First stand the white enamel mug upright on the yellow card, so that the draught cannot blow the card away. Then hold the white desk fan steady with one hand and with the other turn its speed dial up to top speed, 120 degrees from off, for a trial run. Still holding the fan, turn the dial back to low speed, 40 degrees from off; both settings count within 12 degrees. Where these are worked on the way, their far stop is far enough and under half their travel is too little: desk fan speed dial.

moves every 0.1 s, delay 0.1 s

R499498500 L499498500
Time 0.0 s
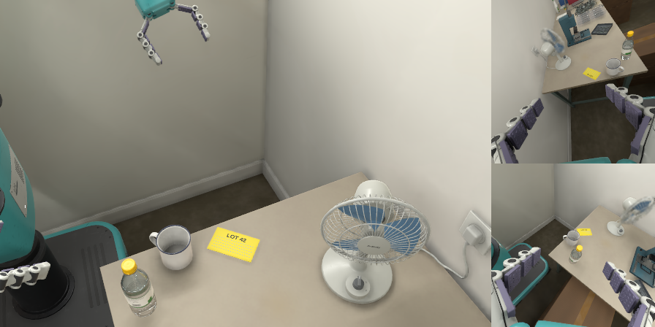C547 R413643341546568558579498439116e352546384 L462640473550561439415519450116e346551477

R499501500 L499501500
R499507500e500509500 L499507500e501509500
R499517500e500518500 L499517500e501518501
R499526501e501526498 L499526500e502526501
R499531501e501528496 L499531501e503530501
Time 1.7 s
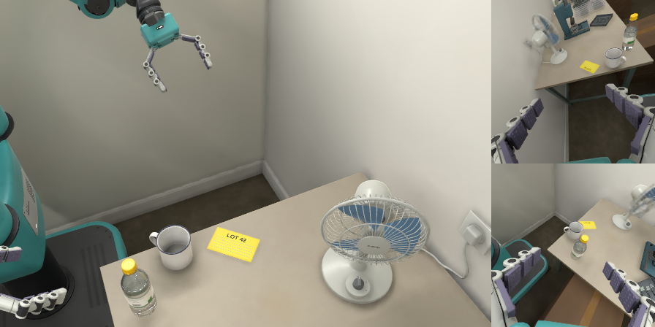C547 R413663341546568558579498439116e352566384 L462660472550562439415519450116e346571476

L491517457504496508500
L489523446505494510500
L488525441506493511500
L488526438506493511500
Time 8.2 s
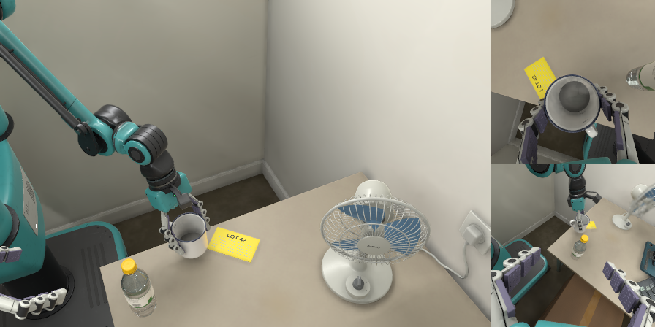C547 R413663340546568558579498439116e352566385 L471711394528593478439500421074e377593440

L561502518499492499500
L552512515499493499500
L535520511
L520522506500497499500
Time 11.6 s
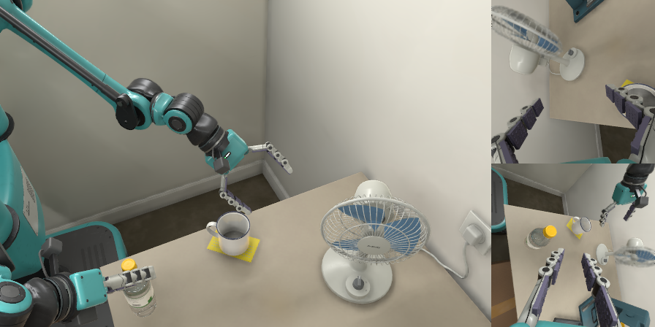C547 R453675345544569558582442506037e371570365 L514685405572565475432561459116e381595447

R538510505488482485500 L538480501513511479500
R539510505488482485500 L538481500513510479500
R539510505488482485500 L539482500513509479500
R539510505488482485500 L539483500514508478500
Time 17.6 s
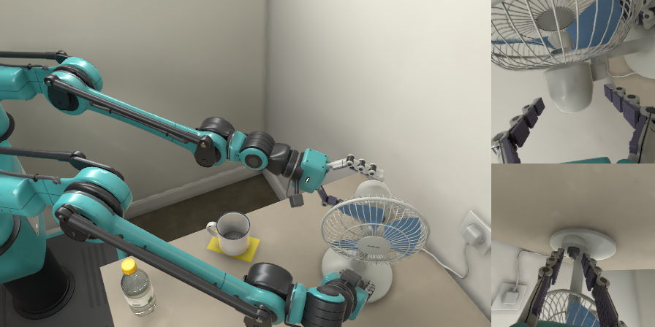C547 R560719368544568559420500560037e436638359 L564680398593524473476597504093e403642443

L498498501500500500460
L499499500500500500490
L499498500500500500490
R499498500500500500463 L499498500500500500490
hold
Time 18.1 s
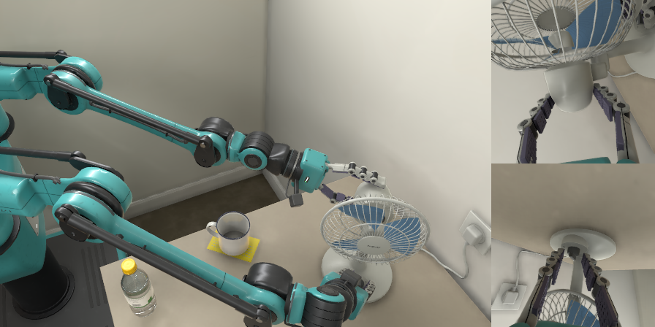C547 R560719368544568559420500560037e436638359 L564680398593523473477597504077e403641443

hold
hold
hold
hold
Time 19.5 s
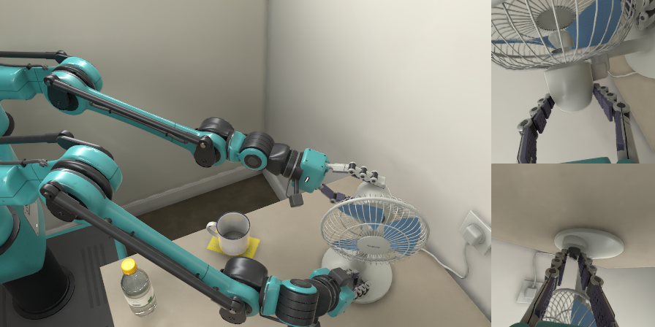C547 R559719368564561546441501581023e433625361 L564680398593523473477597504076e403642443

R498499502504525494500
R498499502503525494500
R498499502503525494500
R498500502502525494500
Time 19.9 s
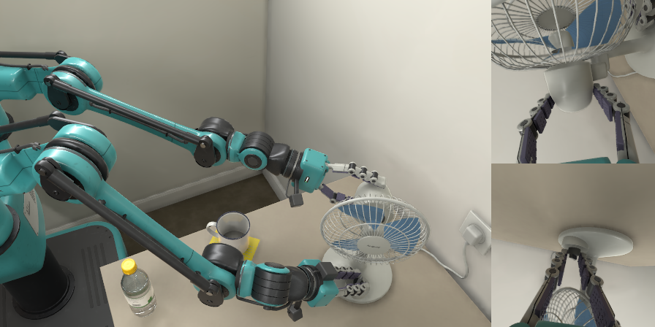C547 R559719369578555529465501594023e432620366 L564680398593523473477597504076e403642443

R499500503502525494500
R499500503501525494500
R499500503501524495500
R499500503500523494500
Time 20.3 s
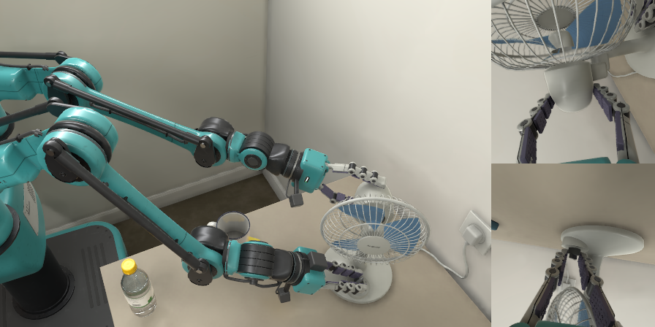C547 R558719369587549506493500600023e433618374 L564680398593523473477597504076e403642443

R500500502500518495500
R500499502500513496510
R500499502500507498509
hold
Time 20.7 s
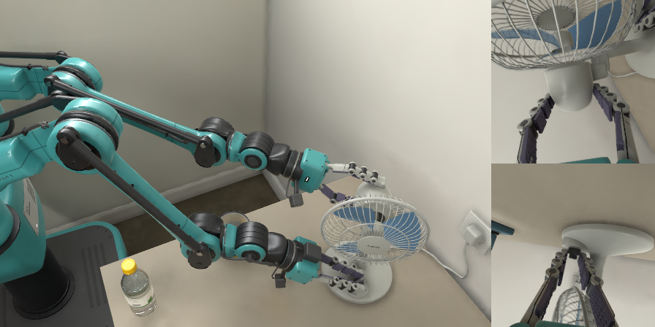C547 R558719369589545490511500599026e434619379 L564680398593523473477597504076e403642443

hold
hold
R499498500500498501500
R499498499500495501500
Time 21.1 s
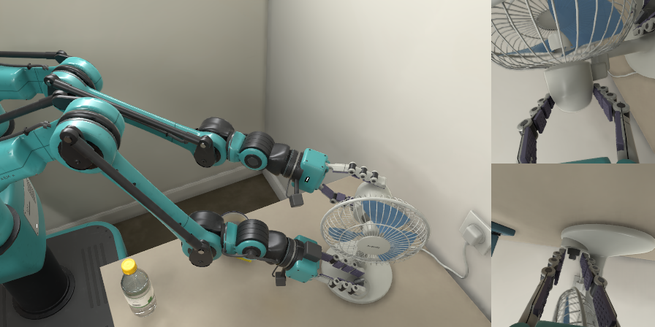C547 R558719370589545490511500599032e434619379 L564680398593523473477597504076e403642443

R499498498500489503500
R500498499500484504500
R500497499500479505500
R500497499500477505500
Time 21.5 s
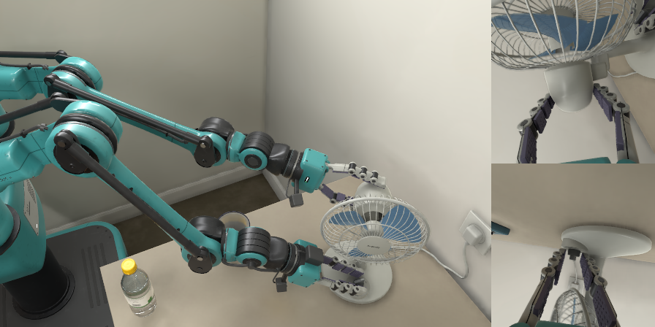C547 R558720369587549502497501600032e433619375 L564680398593523473477597504076e403642443

R500496499500475505500
R500496499499475505500
R500496499499474505500
R500496499498475505500
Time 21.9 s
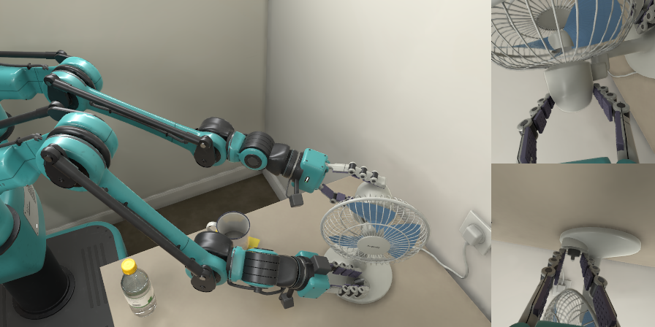C547 R559720369580555524471500596032e433619368 L564680398593523473477597504076e403642443

R500496500498475505500
R500496500498477505500
R499497500498481504500
R499497499499486502500
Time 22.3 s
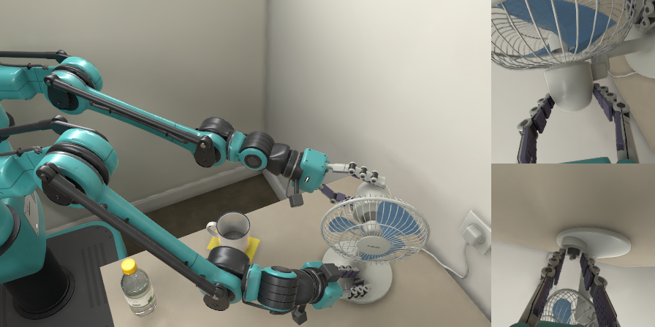C547 R559719369569560542448500586032e433623363 L564680398593523473477597504076e403641443

R499497500499492501500
hold
hold
R499498500500500500468
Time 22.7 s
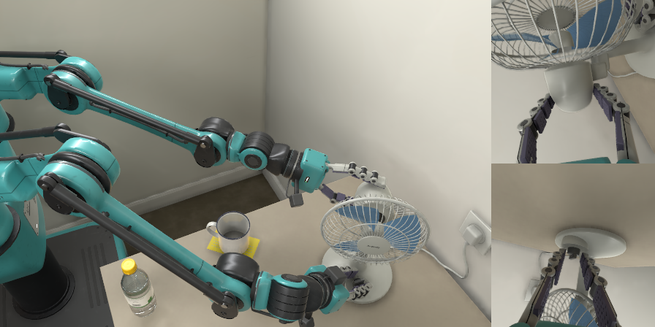C547 R559719368565561546442500582032e433625362 L564680398593523473477597504076e403642443

hold
hold
hold
hold
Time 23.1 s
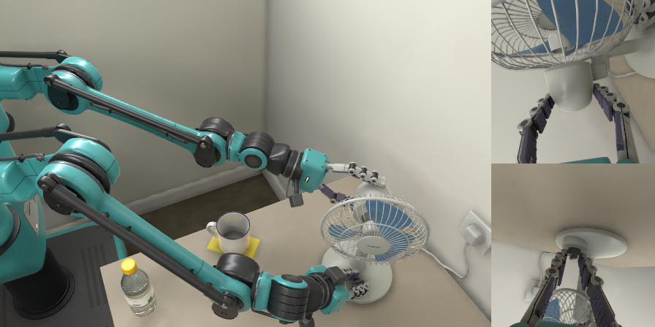C547 R559719368565561546442500582023e433625361 L564680398593523473477597504076e403641443

R498498501500502499500
R498498501501505499500
R498499501502511497500
R498499502502517496500
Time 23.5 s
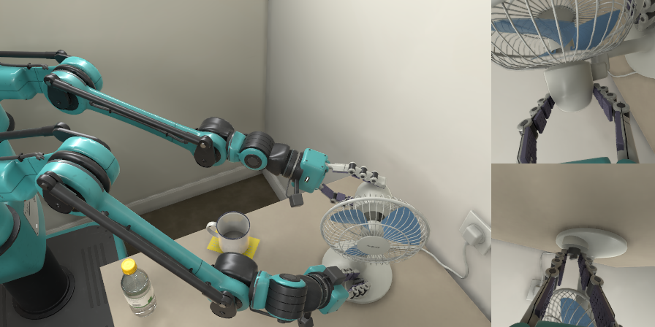C547 R559719368568559543446500584023e433624362 L564680398593523473477597504076e403642443

R498499502502521495500
R498499502502524495500
R498499502502524495500
R498499502502525494500
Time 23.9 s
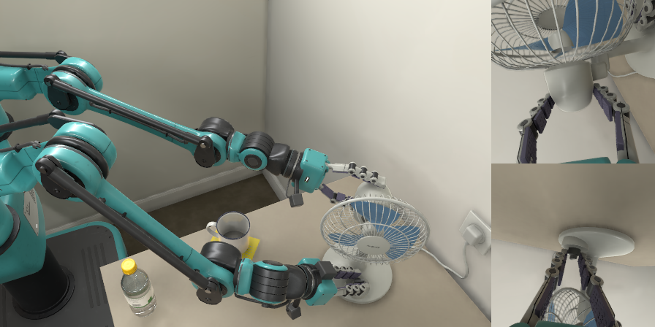C547 R559719369580555526468501595023e432619367 L564680398593523473477597504076e403642443

R498500502502525494500
R499500503501525494500 L499498500500500501500
R499500503501524494500
R499500503500524494500
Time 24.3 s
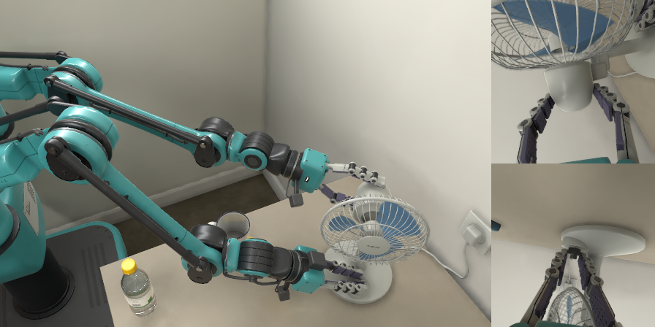C547 R558719369587549503496500600023e433618374 L564680398593523473477597504076e403642443

R499500503500524494500
R500500503500524495500
R500500503499523495500
R500500503499522496500
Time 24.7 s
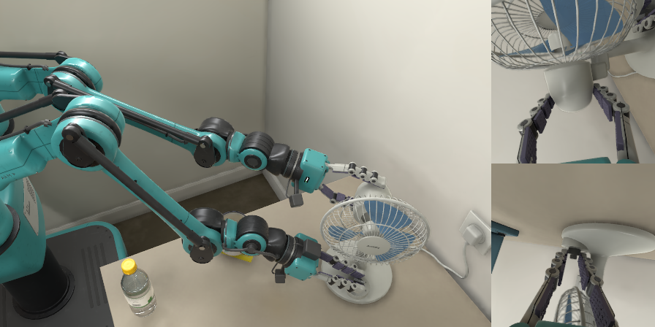C547 R558719370588543480522501597023e434620383 L564680398593523473477597504076e403642442

R500500503499518496500
R500499502500514497500 L499498500
hold
hold
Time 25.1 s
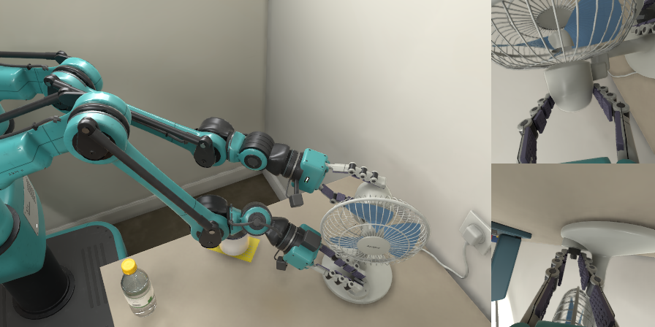C547 R558719370584540464539500592023e435623389 L564680398593523473477597504076e403642442

hold
R500499501
hold
hold
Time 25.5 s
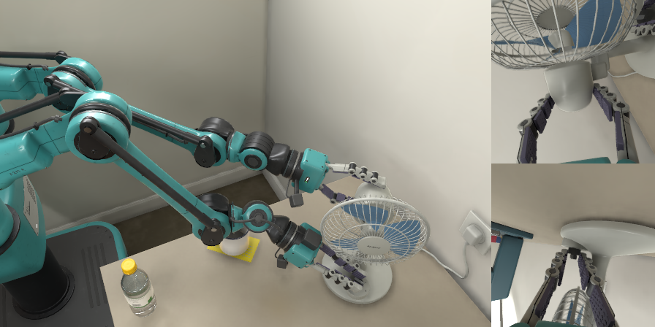C547 R558719370584540463540500592023e435624389 L564680398593523473477597504076e403642442

hold
hold
hold
hold
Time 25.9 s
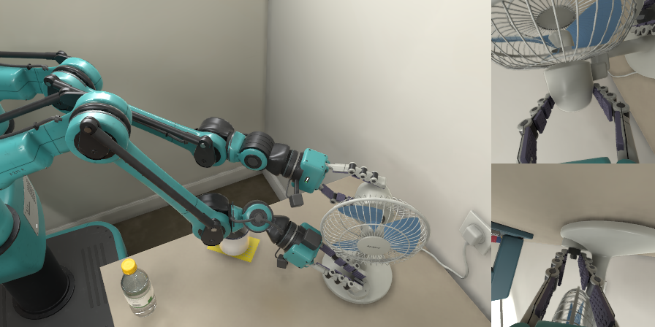C547 R558719370584540463540500592023e435624389 L564680398593523473477597504076e403642442

hold
hold
hold
hold
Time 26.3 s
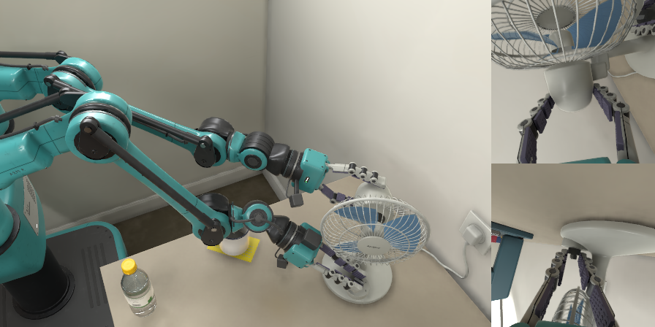C547 R558719370584540463540500592023e435624389 L564680398593523473477597504076e403642442

hold
hold
hold
hold
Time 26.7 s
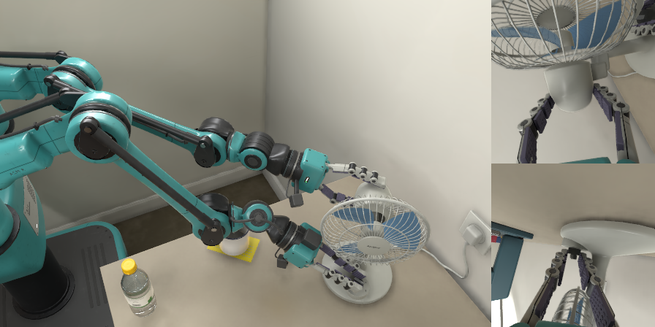C547 R558719370584540463540500592023e435624389 L564680398593523473477597504076e403642442

hold
hold
hold
R500499501500497500500
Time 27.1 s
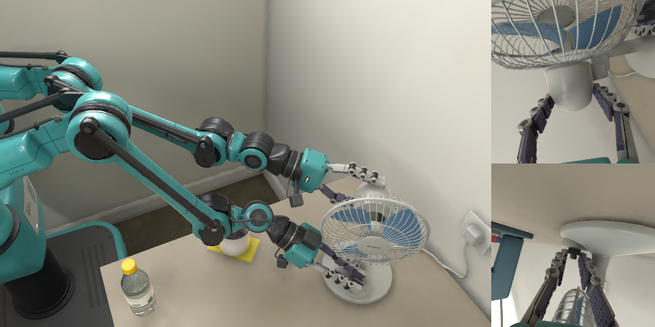C547 R558719370584540463540500592023e435624389 L564680398593523473477597504076e403642442

R500499501501494501500
R500500500501489502500
R500500500501484504500
R500500499501480504500
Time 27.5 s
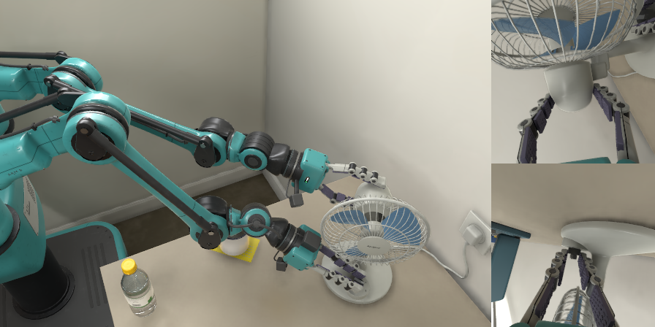C547 R558719370586541471531500595023e435622386 L564680398593523473477597504076e403642442

R500500499501478505500
R500500499501477505500
R500500499501477506500
R500500499500477506500
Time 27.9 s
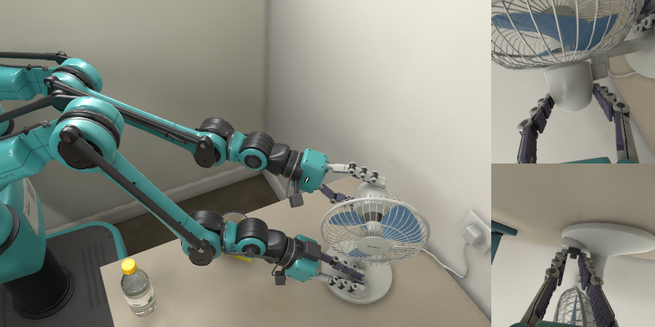C547 R558719369589546494507500600023e434619378 L564680398593523473477597504076e403642442

R501500500500477506500
R501500500499476506500
R501500500499476506500
R501500500498476506500
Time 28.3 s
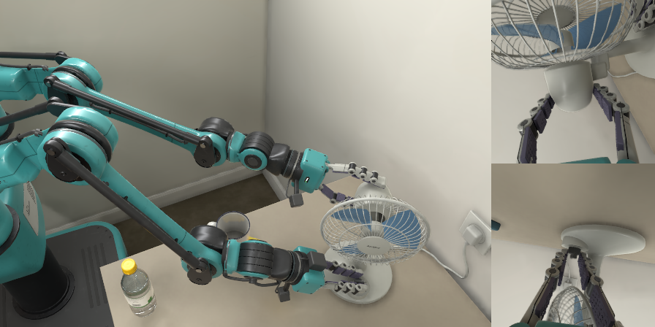C547 R558719369584551516481500598023e433619370 L564680398593523473477597504076e403642443

R501500501498476506500
R501500501498476506500
R501500501497476506500
R501500501497476506500
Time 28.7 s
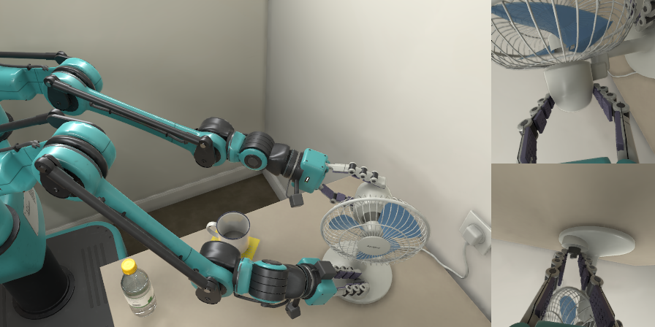C547 R559719368574557535457500590023e433621364 L564680398593524473477597504076e403642443

R501500501496476506500
R501500501496476505500
R501500501496476505500
R501500501495477505500
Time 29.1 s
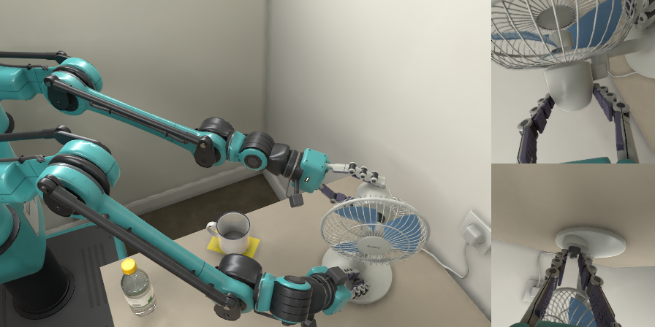C547 R559718368560562551435500576023e434628360 L564680398593523473477597504076e403642443

R500500501495478504500
R500500501496482503500
R500500501497487502500
R499500501498492501500
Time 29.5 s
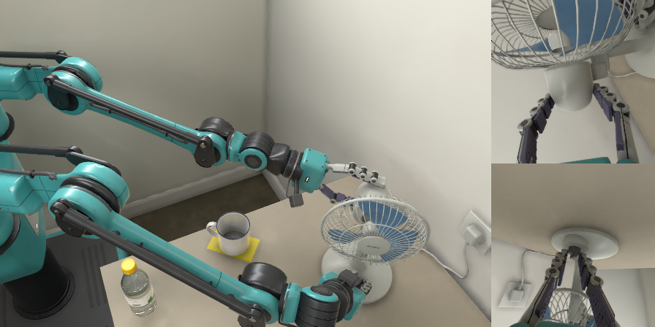C547 R560718368545567559421500561022e436638358 L564680398593523473477597504076e403642443

hold
hold
hold
hold
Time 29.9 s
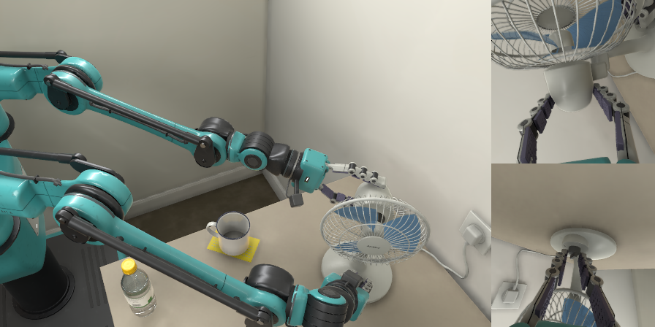C547 R560718368543567560419500559022e436640358 L564680398593523473477597504076e403642443

hold
hold
hold
hold
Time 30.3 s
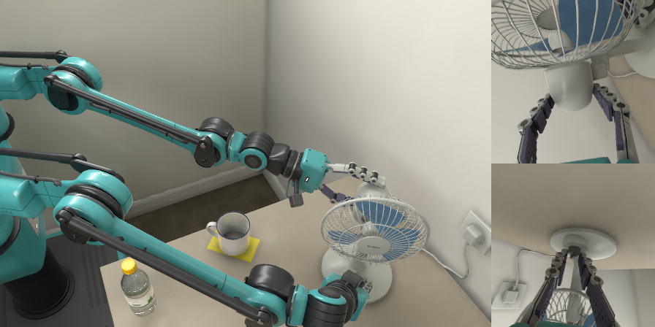C547 R560718368543567560419500558022e436640358 L564680398593523473477597504076e403642443

hold
hold
hold
hold
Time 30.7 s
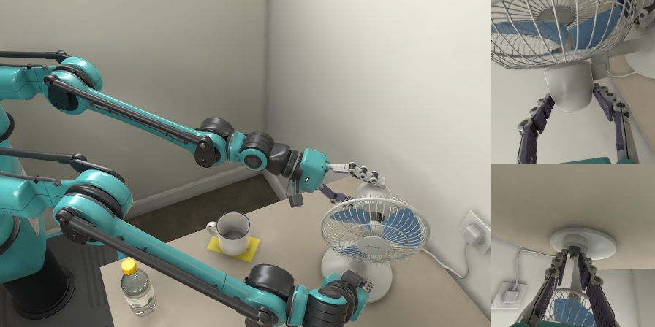C547 R560718368543567560419500558022e436640358 L564680398593523473477597504076e403642443

hold
hold
hold
hold
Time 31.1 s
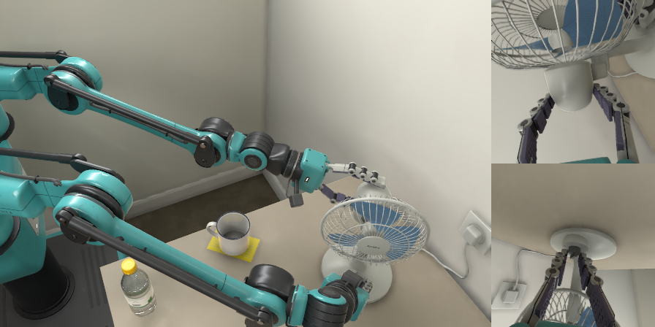C547 R560718368543567560419500558022e436640358 L564680398593523473477597504076e403642443

hold
hold
R499500501500500500515
hold
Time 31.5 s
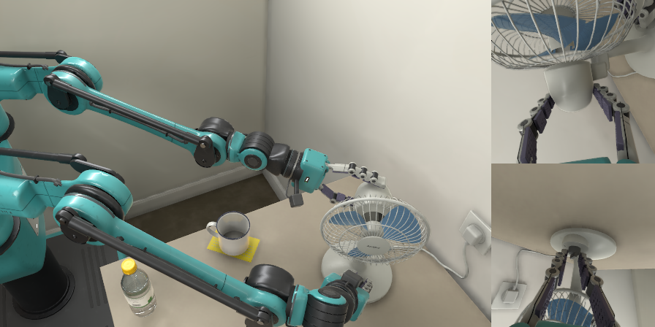C547 R560718368543567560419500558022e436640358 L564680398593523473477597504076e403642443

hold
R499499501
L499499500500500500540
hold
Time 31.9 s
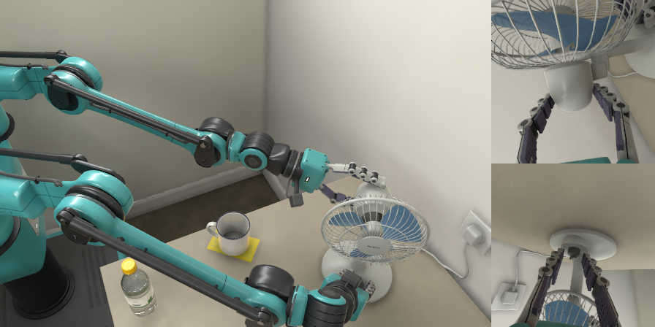C547 R560719368543567560419500558038e436640358 L564680398593524473477597504076e403642443

hold
hold
hold
hold
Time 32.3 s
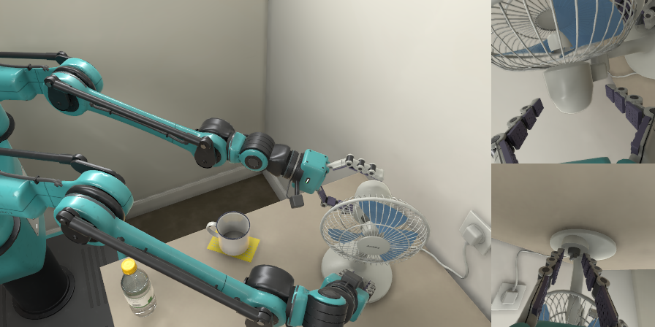C547 R560719368543567560419500558038e436640358 L564680398593524473477597504116e403642442

R498497500 L497497502
R496494497 L492496503
R493489492 L484494505
R487480485 L470490509
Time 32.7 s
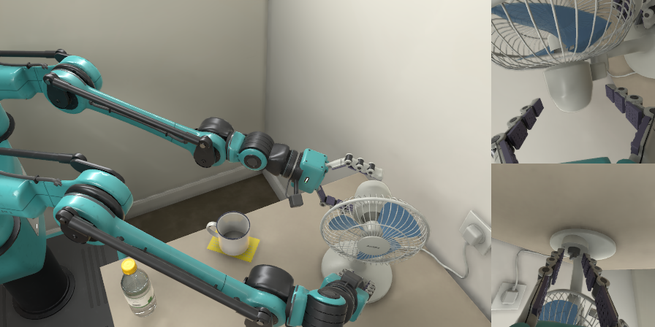C547 R559718367543567560419500558038e436638358 L562680399593524473477597504116e403638443

R483472478 L458487512
R479466474 L449484515
R479466473500500500540 L447484516
R482472477500500500540 L455487514
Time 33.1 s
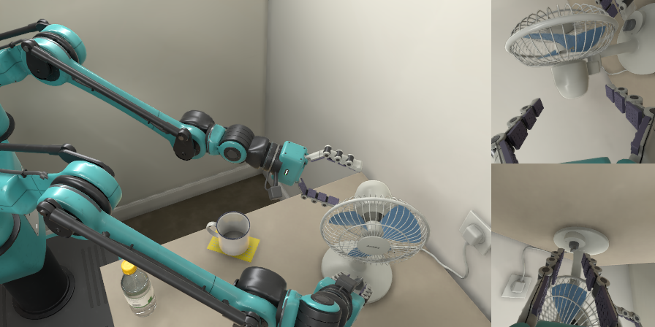C547 R554709360543567560419500559038e433629355 L549676402593523473477597504116e397618444

R487479484500500500540 L467490510
R492487491500500500540 L481494506
R496493496500500500540
R498496499500500500528
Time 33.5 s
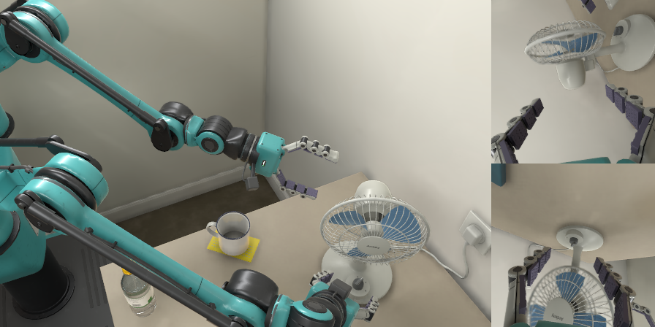C547 R551705356543567560419500559098e430624353 L541674405593524473477597504116e393610446

L498498501
hold
hold
hold
